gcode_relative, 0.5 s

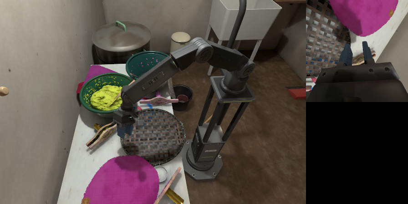R 568 246 902, 15 46 -88, 70 58 42, 30. Camera 481 690 1599, -5 -66 -75, -100 7 1

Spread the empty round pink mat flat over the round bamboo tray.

G91 G1 X24.6 Y52.0 Z-58.3 A9.3 B29.4 C-29.6 S29.7
